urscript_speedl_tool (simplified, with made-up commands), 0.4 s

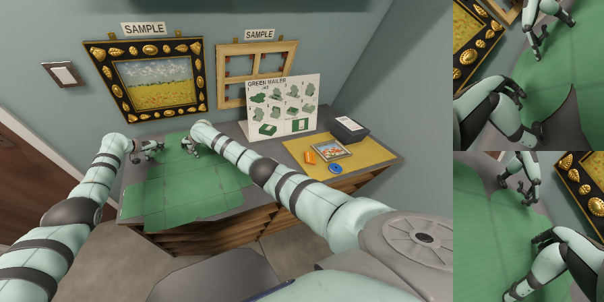R -167 554 496, 1 100 0, -80 1 61, 63, tips 11 -12 102, 12 92 103, 5 36 62. L -321 562 483, 7 99 12, -53 14 -84, 31, tips 12 -9 91, 13 -67 91, 5 -37 62. Base. Head -18 44. Camera 564, 2 74 67, 100 -2 0

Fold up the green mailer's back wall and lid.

right: speedl(in_tool([-0.001, 0.001, 0.001, 0.00, 0.00, 0.00]), a=5)
right: rq_move(102)
right: set_thumb([0.005, 0.005, 0.000])
right: set_index([0.001, -0.006, 0.002])
right: set_middle([0.000, 0.000, 0.000])
left: speedl(in_tool([0.016, -0.036, -0.062, 0.00, 0.00, 0.00]), a=5)
left: rq_move(168)
left: set_thumb([0.001, -0.003, 0.000])
left: set_index([0.000, 0.000, 0.000])
left: set_middle([0.000, 0.000, 0.000])
set_base([0.000, 0.000, 0.000])
set_head([0.00, 0.00])
